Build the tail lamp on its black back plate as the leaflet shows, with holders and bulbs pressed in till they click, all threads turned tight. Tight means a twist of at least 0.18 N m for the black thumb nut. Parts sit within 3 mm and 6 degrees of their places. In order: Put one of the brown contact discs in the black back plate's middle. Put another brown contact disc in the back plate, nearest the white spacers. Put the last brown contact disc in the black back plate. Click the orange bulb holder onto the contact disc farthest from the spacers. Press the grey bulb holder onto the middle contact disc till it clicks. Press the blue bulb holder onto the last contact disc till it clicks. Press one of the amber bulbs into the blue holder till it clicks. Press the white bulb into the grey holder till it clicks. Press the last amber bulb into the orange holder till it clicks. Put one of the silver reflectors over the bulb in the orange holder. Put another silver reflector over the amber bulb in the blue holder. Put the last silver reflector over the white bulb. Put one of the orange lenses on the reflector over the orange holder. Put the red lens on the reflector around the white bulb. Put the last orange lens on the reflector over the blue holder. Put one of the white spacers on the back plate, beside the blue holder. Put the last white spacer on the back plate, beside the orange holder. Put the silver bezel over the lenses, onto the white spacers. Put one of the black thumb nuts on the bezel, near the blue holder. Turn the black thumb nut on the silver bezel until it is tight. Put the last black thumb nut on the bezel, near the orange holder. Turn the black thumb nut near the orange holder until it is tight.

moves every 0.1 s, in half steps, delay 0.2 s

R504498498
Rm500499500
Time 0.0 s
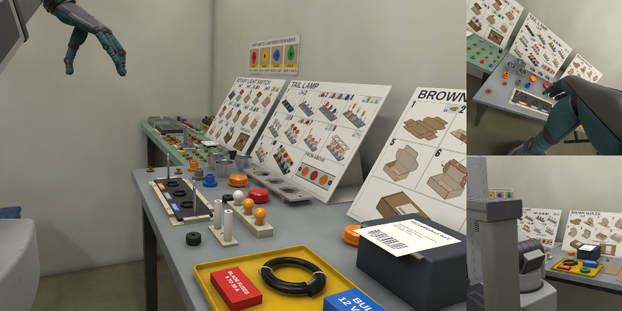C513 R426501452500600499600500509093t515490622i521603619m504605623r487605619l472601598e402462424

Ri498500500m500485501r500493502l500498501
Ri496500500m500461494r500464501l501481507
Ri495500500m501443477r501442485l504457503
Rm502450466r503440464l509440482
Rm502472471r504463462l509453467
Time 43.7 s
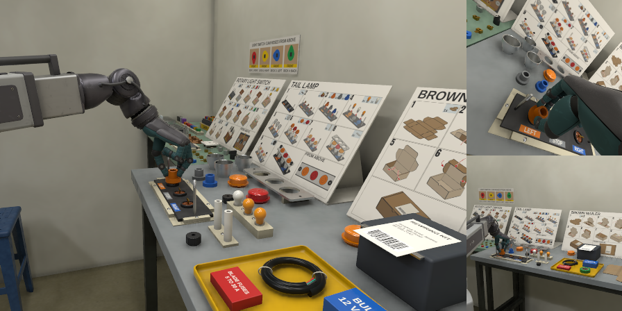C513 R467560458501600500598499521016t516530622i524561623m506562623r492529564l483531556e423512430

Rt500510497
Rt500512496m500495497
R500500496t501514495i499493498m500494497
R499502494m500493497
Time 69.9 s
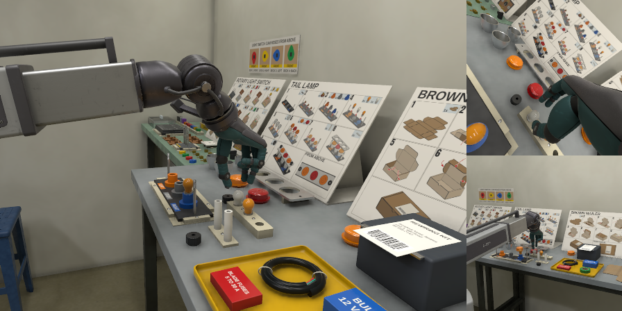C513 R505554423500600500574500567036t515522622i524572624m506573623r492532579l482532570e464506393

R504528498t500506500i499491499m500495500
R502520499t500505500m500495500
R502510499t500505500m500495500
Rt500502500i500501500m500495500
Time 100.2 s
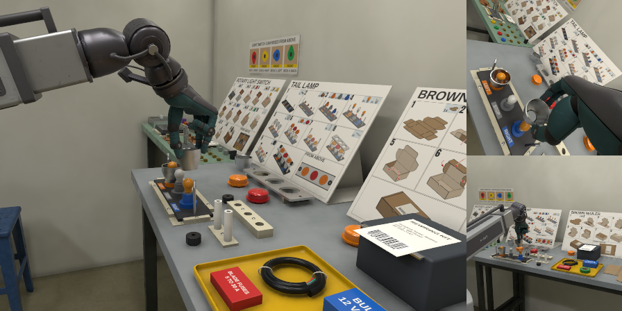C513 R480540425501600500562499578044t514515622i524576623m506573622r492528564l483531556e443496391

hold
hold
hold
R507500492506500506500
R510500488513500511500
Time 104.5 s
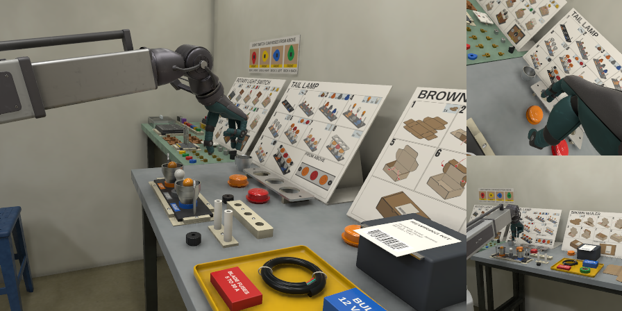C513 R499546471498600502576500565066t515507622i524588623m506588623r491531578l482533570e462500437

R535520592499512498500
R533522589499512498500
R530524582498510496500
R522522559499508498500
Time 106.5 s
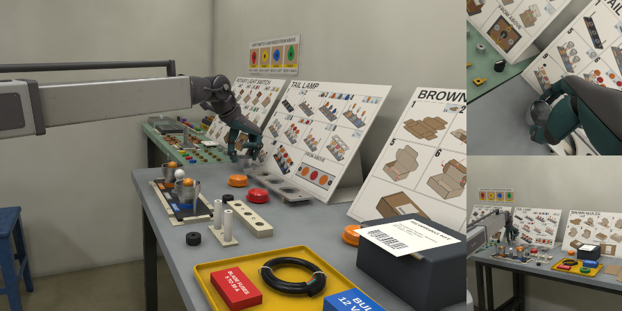C513 R511561504500600500585500553049t515513622i524578623m506577623r491531578l482533570e472511469

Rt500505500i499498500m500498500
Rt501511498i499498499m500495499r500499497l501499498
Rt501516497i499496499m500493498r500499496l501499496
Rt501513498i499494499m500494499r500499496l502499496
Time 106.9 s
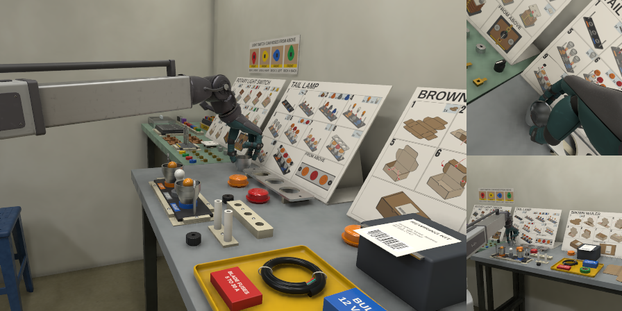C513 R511561504500600500585500553048t515513622i524576623m506577623r491531578l482533570e472511469

Ri499492500m500493499r500499496l502500496
Rr500499496l501500496
Rr500499496l501499496
R501498497r500499496l501499496
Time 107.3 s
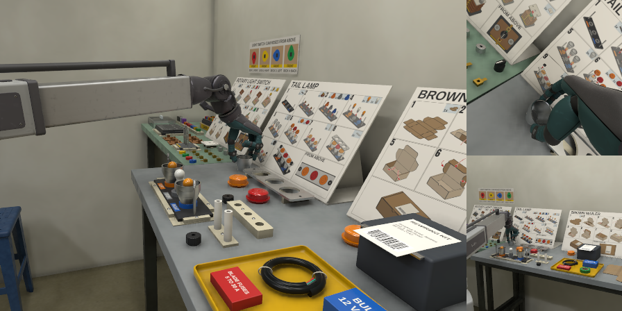C513 R511561504500600500585500553046t515515622i524576623m506577623r492530574l483532564e472511469

Rt500513498r500499496l501500496
hold
Rr500499496l500500498
hold
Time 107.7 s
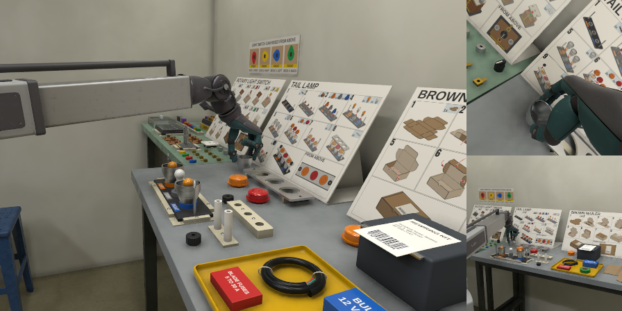C513 R511561504500600500585500553046t515515622i524576623m506577623r492529569l484531559e472511468

Rr500500496l500500499
R499492498
R498482496
R491472482500504500500
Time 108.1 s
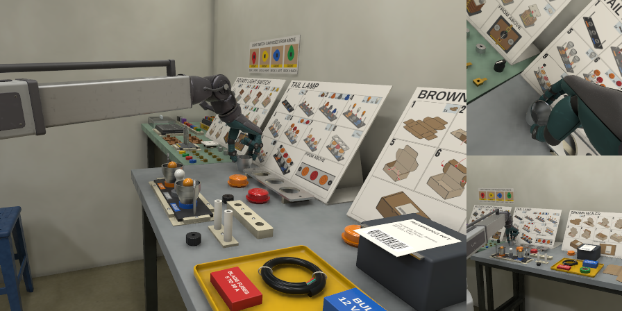C513 R511561504500600500585500553046t515515622i524576623m506577623r492528566l483531557e471511468

R478462459500510500500
R465458437500514500500
R457460423500518500500
R453460416500520500500
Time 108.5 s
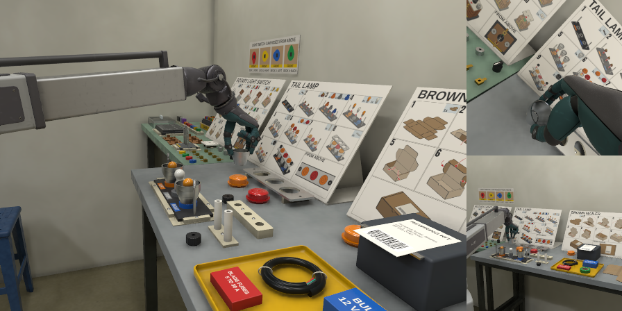C513 R506553496500600500588500548046t515515622i524576623m506577623r492528565l483531557e466505462

R451462413498520501500
R451464413498520501500
R451468413498520501500
R450470411499520503500
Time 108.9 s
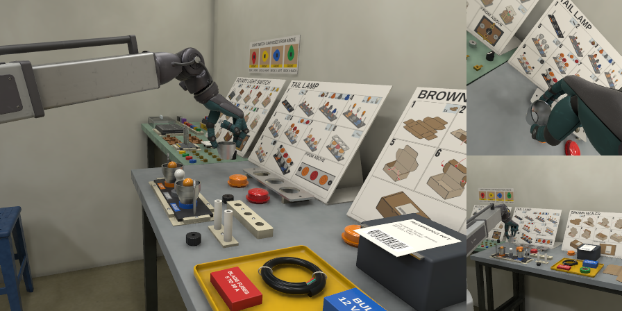C513 R496545478501600500594499534046t515515622i524576623m506577623r492528565l483531557e452498448

R450474411499520503500
R449478412498522501500
R448482410498522501500
R450494414498520501500
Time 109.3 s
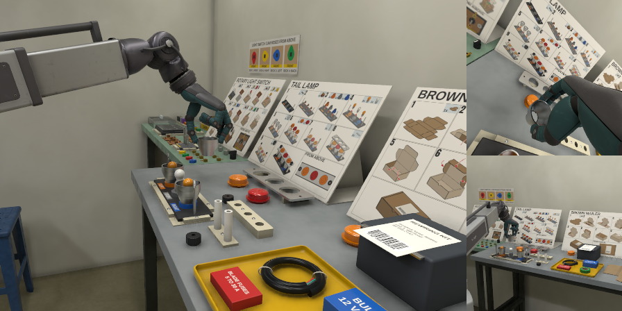C513 R484539459500600501598499519046t515515622i524576623m506577623r492528565l483531557e439494433

R456508421498518501500
R467520443498514501500
R484528470498508501500
R496524488
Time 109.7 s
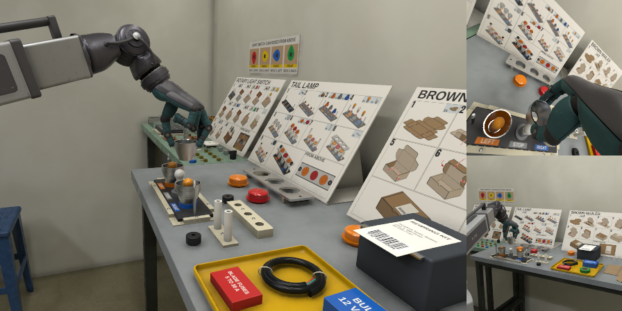C513 R475540442501600500600499505046t515515622i524576623m506577623r492528565l483531557e428495421

hold
hold
R502500499
hold
hold
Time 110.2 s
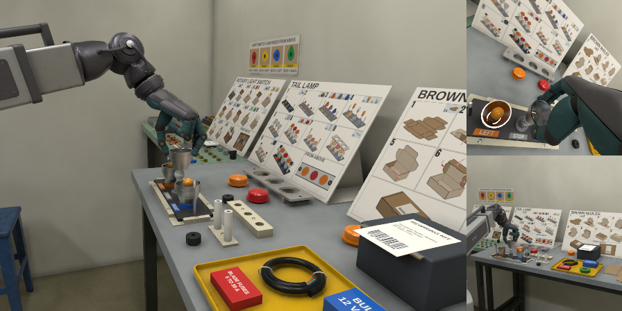C513 R474543441500600500600500504046t515515622i524576623m506577623r492528565l483531557e427498420

R498500496
R497502495
R498504496
R501508497
R502514499
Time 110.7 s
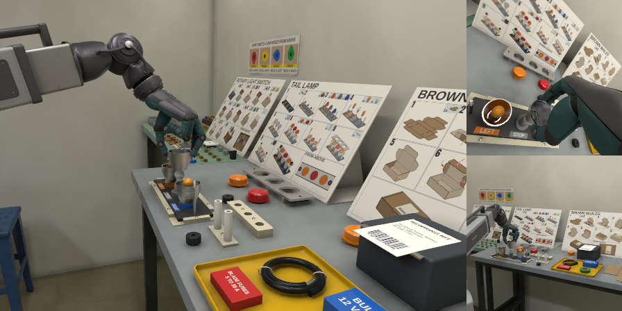C513 R473543441500600500600500504046t515515622i524576623m506577623r492528565l483531557e427498420

R502522499
R502526499
R501526497
R501524497
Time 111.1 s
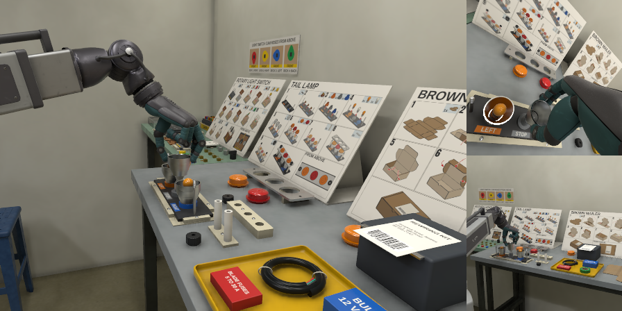C513 R473548441500600500600500504046t515515622i524576623m506577623r492528565l483531557e427502420

R504524498
R504522498
R502520499
R501516497t502512498i500494499m499494498r500501497
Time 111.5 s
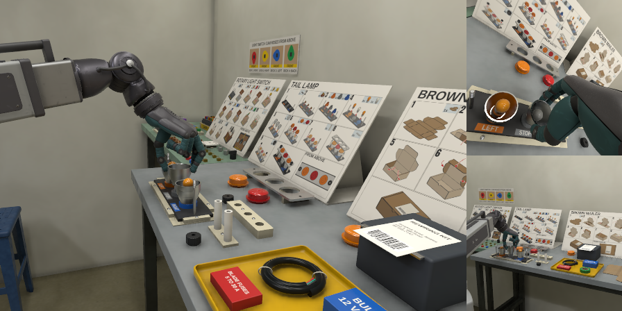C513 R473553441500600500600500504046t515515622i524576623m506577623r492528565l483531557e427506420

R501512497
R502508499
R502506499
hold
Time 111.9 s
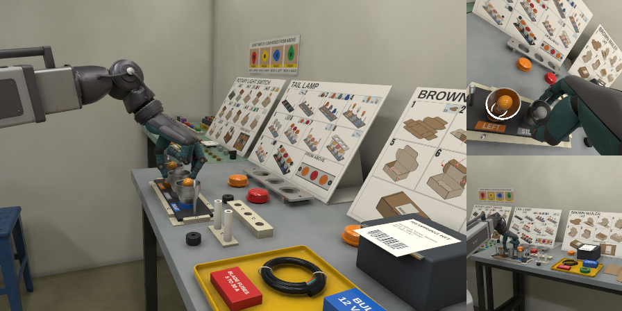C513 R473556441500600500600500504046t516515622i524576623m505577622r492529564l483531556e427509420

hold
Rt500509499i500495500m500495500r500500499
R502500499t500503500i500498500m500498500
Rt500499500i500501500m500501500r499500500l500500499
R502498499r499500500l500500499
Rt500499500i500501500r500500499l500500501
R501494497i500501500m500501500r501500500l500500501
R501482497t500497500i500503500m500503500
